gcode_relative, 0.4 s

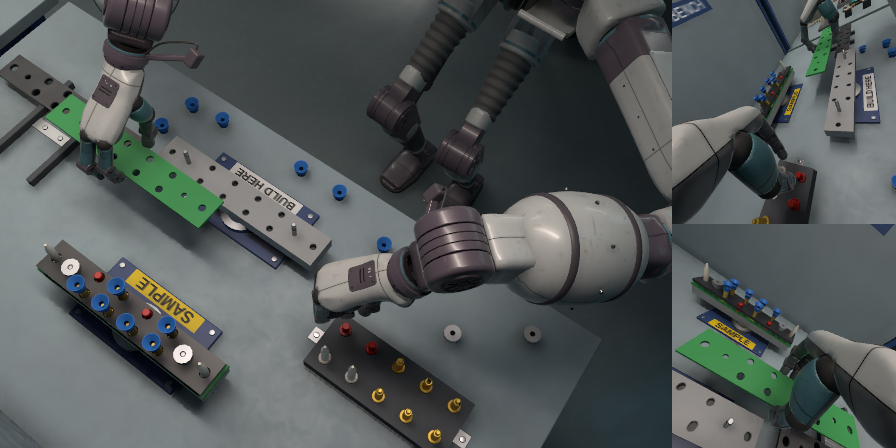R 823 -192 119, 0 0 -100, 100 4 0, 55, tips 22 20 153, 30 95 155, 6 95 154. L 803 245 116, 1 2 -100, -69 72 1, 13, tips 22 -35 153, 23 -81 155, 8 -55 93. Base. Camera 1088 428 1058, -36 -27 -89, -63 78 2

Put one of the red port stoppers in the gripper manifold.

T1 G91 G1 X-25.2 Y69.2 Z12.1 A0.0 B0.0 C0.0 S39.9
T2 G91 G1 X0.0 Y0.0 Z0.0 A0.0 B0.0 C0.0 S12.2
